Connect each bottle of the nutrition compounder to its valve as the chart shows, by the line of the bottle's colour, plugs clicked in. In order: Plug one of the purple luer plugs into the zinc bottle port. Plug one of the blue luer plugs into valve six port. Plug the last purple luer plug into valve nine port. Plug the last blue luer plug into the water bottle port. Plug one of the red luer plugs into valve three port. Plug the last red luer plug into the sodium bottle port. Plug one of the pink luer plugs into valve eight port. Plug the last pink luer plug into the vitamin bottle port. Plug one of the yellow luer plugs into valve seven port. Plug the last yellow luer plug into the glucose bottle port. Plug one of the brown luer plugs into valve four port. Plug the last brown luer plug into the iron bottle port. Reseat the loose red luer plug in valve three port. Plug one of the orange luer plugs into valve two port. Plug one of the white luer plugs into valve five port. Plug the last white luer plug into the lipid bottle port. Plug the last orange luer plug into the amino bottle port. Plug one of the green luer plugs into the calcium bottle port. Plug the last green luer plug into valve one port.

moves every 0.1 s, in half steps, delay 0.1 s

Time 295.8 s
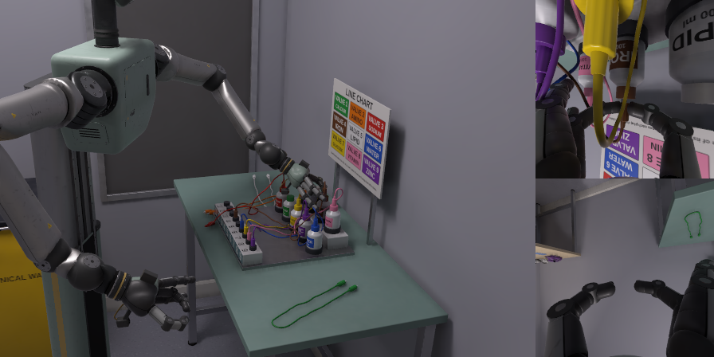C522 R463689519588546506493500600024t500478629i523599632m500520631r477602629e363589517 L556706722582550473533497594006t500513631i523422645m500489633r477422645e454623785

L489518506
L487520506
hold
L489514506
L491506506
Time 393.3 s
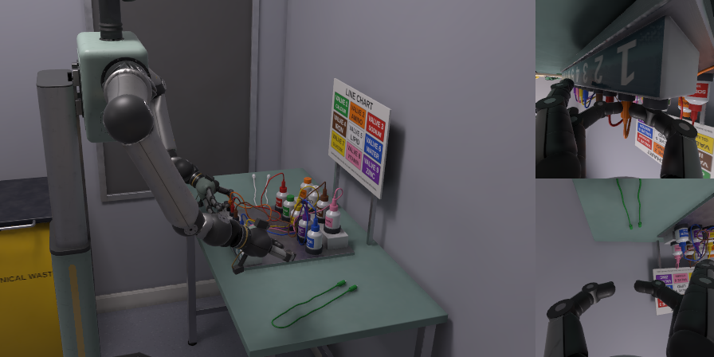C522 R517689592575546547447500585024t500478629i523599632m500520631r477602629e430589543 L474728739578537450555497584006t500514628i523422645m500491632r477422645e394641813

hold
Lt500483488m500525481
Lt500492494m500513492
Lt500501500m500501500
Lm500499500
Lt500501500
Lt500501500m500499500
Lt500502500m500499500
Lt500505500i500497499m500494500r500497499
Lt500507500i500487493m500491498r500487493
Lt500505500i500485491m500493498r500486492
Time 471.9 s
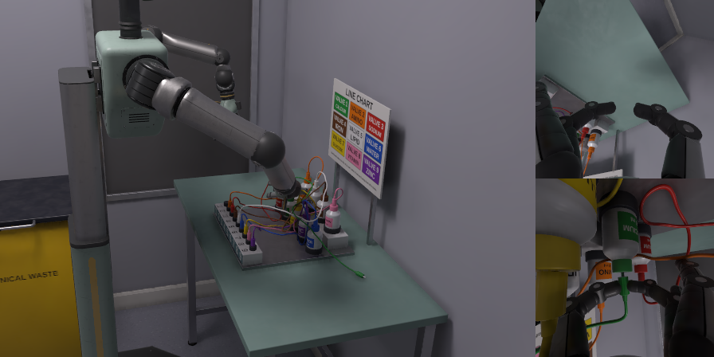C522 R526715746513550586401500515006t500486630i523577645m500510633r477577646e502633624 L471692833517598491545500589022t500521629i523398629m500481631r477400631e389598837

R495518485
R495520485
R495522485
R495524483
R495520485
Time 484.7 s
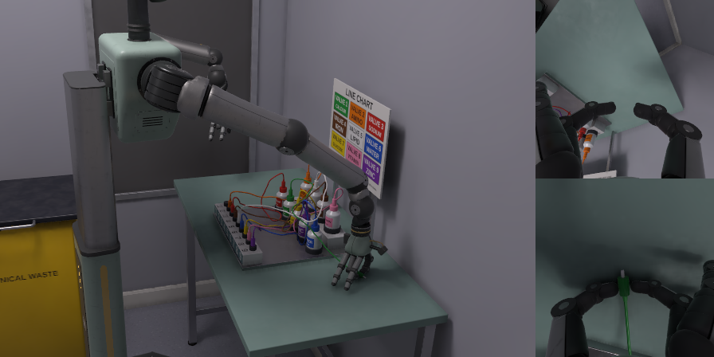C522 R578746654504600491434496425014t500483628i523603629m500515631r477603629e518628640 L465692832518598493536500593022t500521629i523398629m500481631r477400631e382598828

Rt500503501m500495500
R495502495t500501499i500500501m500496498r500499501
R495500495t500507495i500498502m500486491r500495504
R495494495t500513491i500495505m500478483r500494505
R497482496t500515490i500494505m500476482r500494505
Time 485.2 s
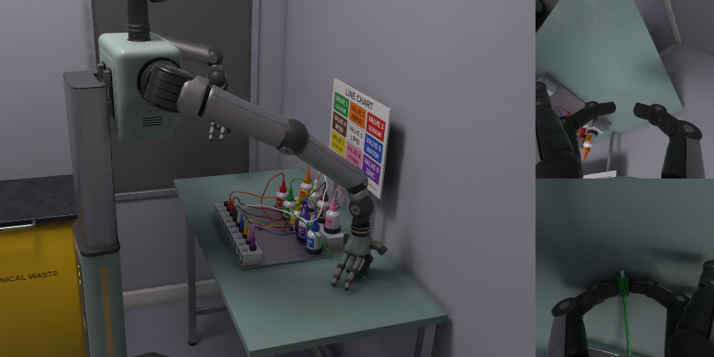C522 R578746654504600491434496425008t500485628i523602630m500511630r477601631e518628639 L465692832518598492536500593022t500521629i523398629m500481631r477400631e382598828

R497464496t500516491i500494505m500476484r500494505
R496454499i500494505r500494505
R497466496i500494505r500493505
R495488497i500493505r500493504
Rm500476483r500494504
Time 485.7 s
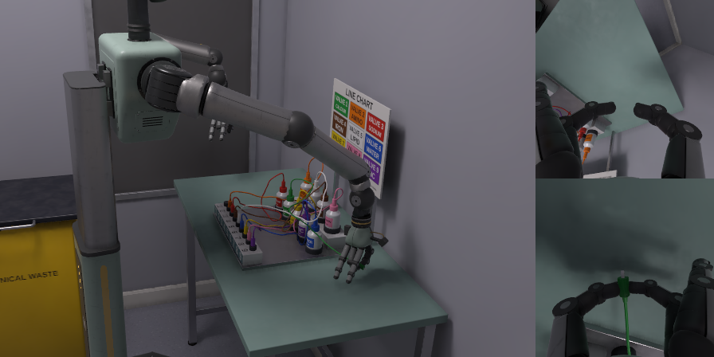C522 R578739653504600491434496425006t500486627i523594637m500510630r477591638e521621633 L465691831518598493536500593022t500521629i523398629m500481631r477400631e382598828

Rr500493504
Ri500496502r500493504
R498498498i500496502r500495503
R492478501502504502500i500495503r500496502
R481446505507512505500i500495503r500497501
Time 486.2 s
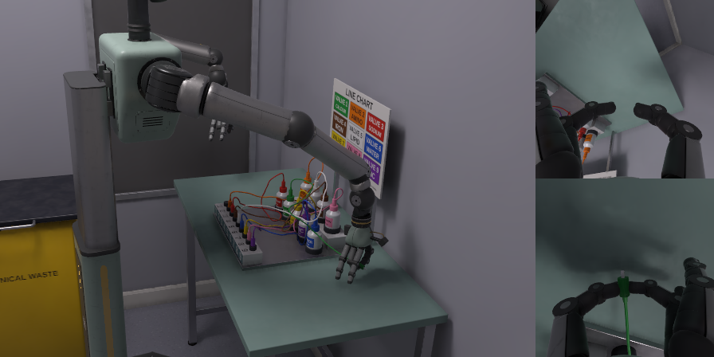C522 R577738654504600491433496426006t500486628i523586641m500510630r477583643e521621633 L465692832518598493536500593022t500521629i523398629m500481631r477400631e382598828

R469416509511520506500
R462400513514522508500
R458394515516524509500i500499500r500498501
R453398520518526511500
R446404528522526512500
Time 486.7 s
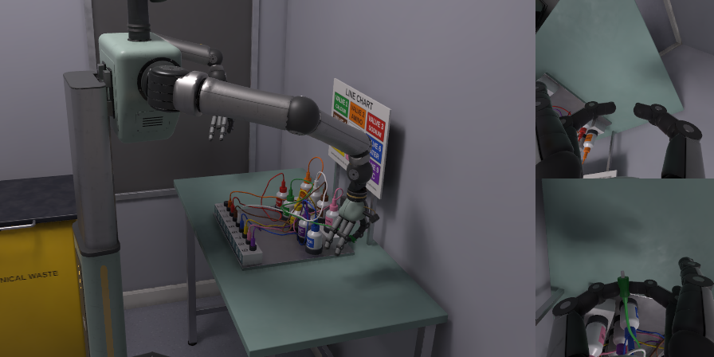C522 R569714658497600503420500440006t500486628i523581644m500510630r477579645e522606615 L465691831518598492536500593022t500521629i523398629m500481631r477400631e382598828

R436416538525524516500i500498501
R429426545529524517500
R425434550531526517500
R420436551533526517500e468494434
R418438553535524514500
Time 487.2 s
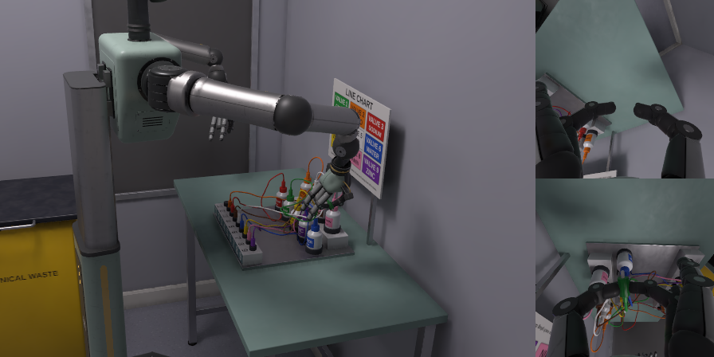C522 R548691672487593533407501463006t500486628i523579645m500510630r477578645e513599591 L465692831518598492536500593022t500521629i523398629m500481631r477400631e382598828

R420440555535524512500
R419444557534526510500
R422450562534526508500
R419460573532524507500
R425476580525522504500
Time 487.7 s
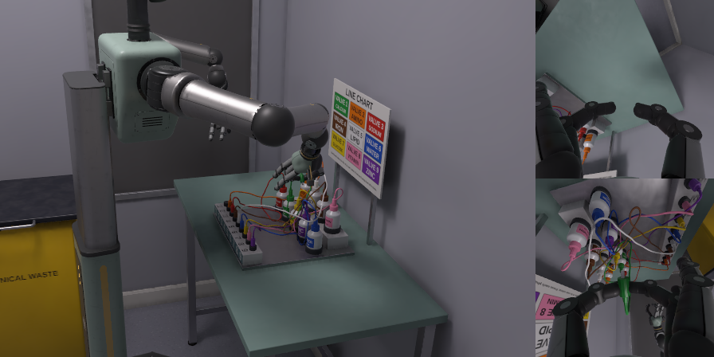C522 R529677687491580560401501484006t500486628i523579645m500510630r477578645e504601578 L465691831518598493536500593022t500521629i523398629m500481631r477400631e382598828

R428488586521522502500
R429496592519522503500e522528533
R429502594518522501500e531532547
R431504591516522499500e535540561
R431504591514522498500e537550575
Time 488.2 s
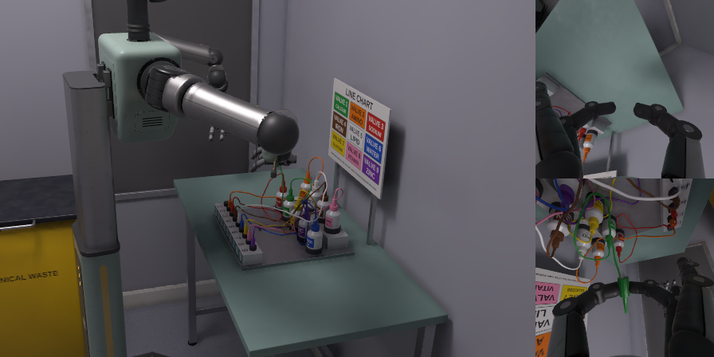C522 R510675712504568573400500505006t500486628i523579645m500510630r477578645e507607583 L465692832518598493536500593022t500521629i523398629m500481631r477400631e382598828

R431506591514520498500e534560588
R427508594514520498500e530570600
R430516587513518496500e514580603
R427530584511514496500e500590602
R431552569508512497500e481596589
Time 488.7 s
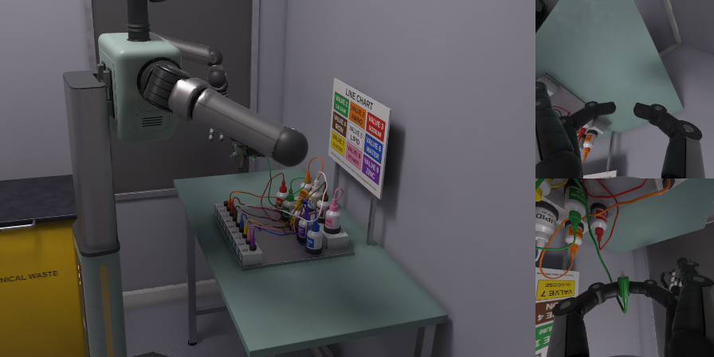C522 R489679740520558579403500525006t500486628i523579645m500510630r477578645e515629613 L465692832518598493536500593022t500521629i523398629m500481631r477400631e382598828

R434572554506510497500e464598575
R441588537506508497500e456588564
R447600523506506497500e453578557
R454604516506506497500e448570552
R458608513506506497500e443568546
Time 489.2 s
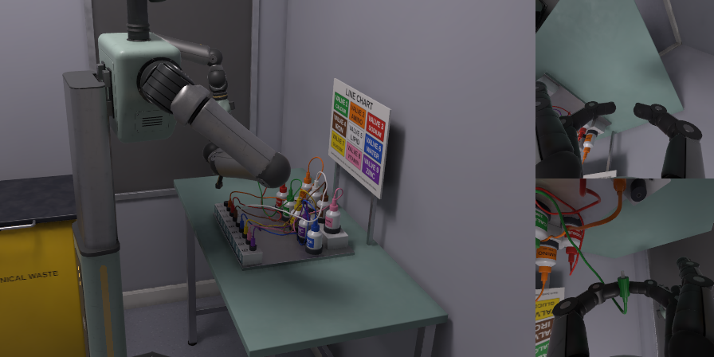C522 R475700750526554580405499532006t500486628i523579645m500510630r477578645e506648628 L465692832518598493536500593022t500521629i523398629m500481631r477400631e382598828

R469596509505504495500e450554537
R481582507504504497500e460540527
R490556504
R496524501i500499500m500475482
hold
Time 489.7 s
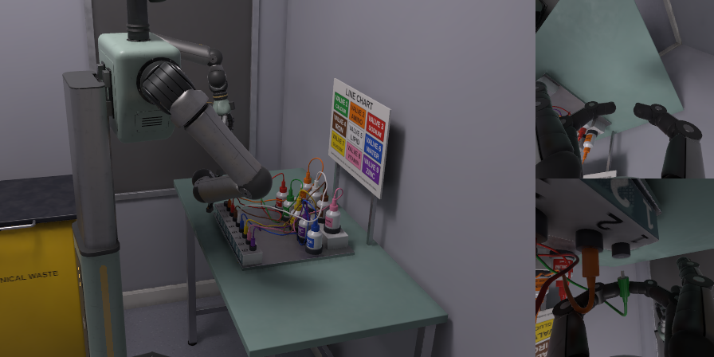C522 R470721753530551580407500536006t500486628i523579645m500510630r477578645e494662636 L465692832518598492536500593022t500521629i523398629m500481631r477400631e382598828

R497500496
hold
hold
R500506500506500499500
R500510500512500498500
R500512498512500498500
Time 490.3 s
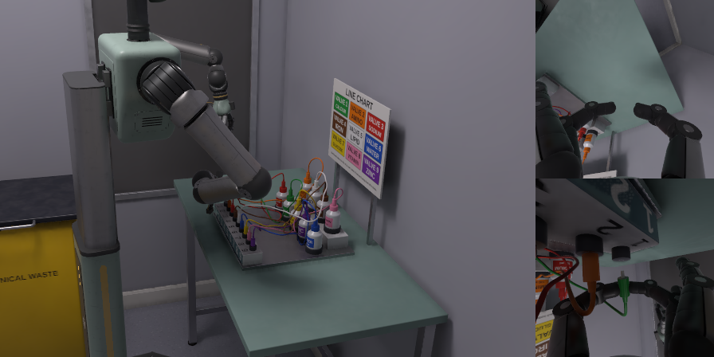C522 R470722754531549581406499535006t500486628i523578645m500510630r477578645e493663636 L465692832518598492536500593022t500521629i523398629m500481631r477400631e382598828

R500512498508500499500
R498512498
R497512496
R497508494
R497506492
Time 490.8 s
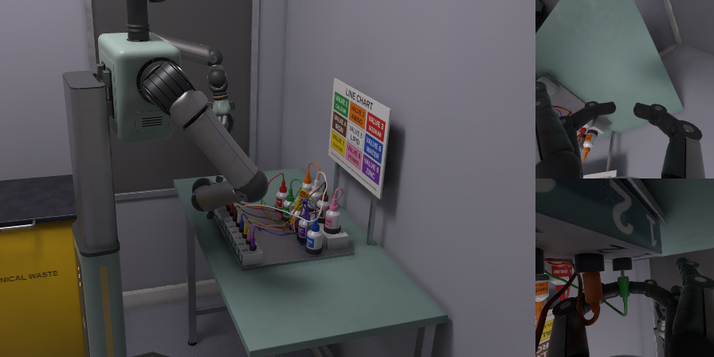C522 R470725754531546583406499535006t500486627i523578645m500510630r477578645e492664636 L465692832518598493536500593022t500521629i523398629m500481631r477400631e382598828

R495504493
R494504491
R494504491496502503500
R494504489492502503500
R496506489492500503500
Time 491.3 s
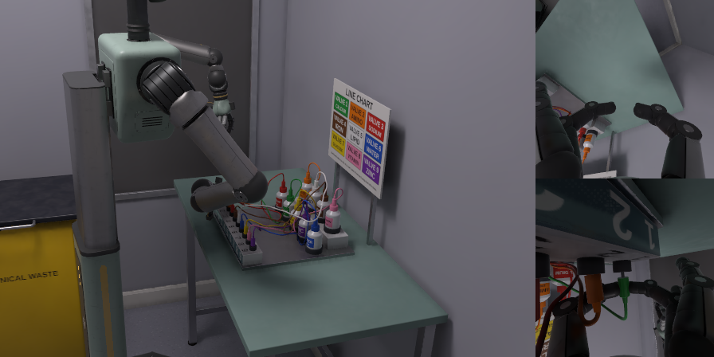C522 R470725753531547583407498536006t500486628i523578645m500510630r477578645e491664636 L465692832518598492536500593022t500521629i523398629m500481631r477400631e382598828

R496506489494500503500
R496506490496500501500
R496506490
hold
hold
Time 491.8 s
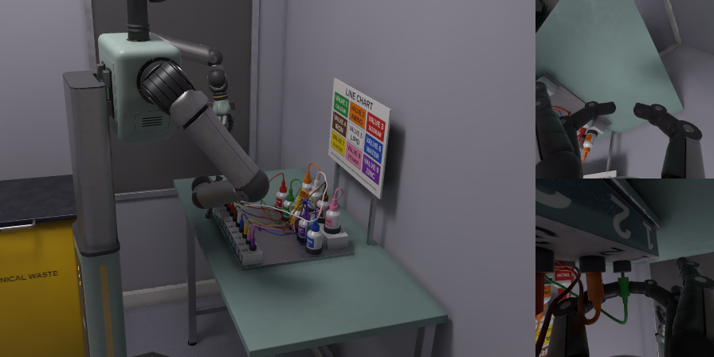C522 R469725752530551581407498536006t500486628i523578645m500510630r477578645e492663635 L465692832518598492536500593022t500521629i523398629m500481631r477400631e382598828

hold
hold
R496506490
R496508490
R496510490
R496512490498500500500
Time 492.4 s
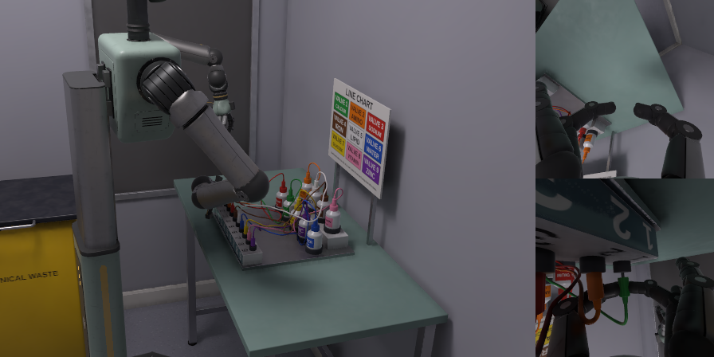C522 R469725752530551581407498536006t500486628i523578645m500510630r477578645e492663635 L465692832518598492536500593022t500521629i523398629m500481631r477400631e382598828

R497514492
R497514492
R496516490
R496518490
R496516490
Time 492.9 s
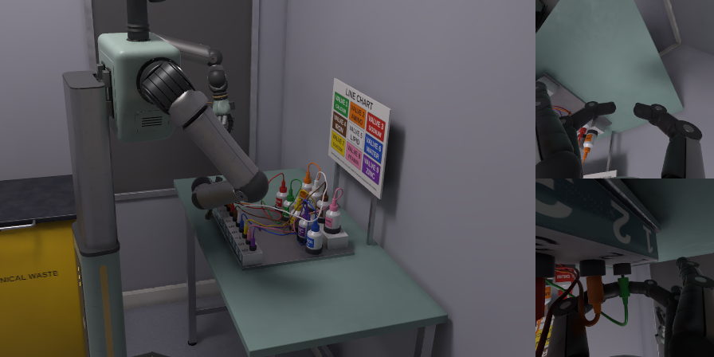C522 R469726752530551581407498536006t500486627i523578645m500510630r477578645e492664635 L465692832518598493536500593022t500521629i523398629m500481631r477400631e382598828

R496516490
hold
R496510490
R497504492e503496504
R497502492
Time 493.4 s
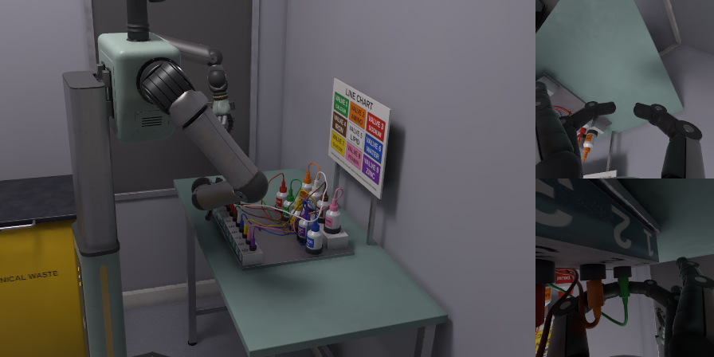C522 R469727752530551581407498536006t500486628i523578645m500510630r477578645e492664635 L465692832518598493536500593022t500521629i523398629m500481631r477400631e382598828

hold
hold
hold
R499498496
hold
hold
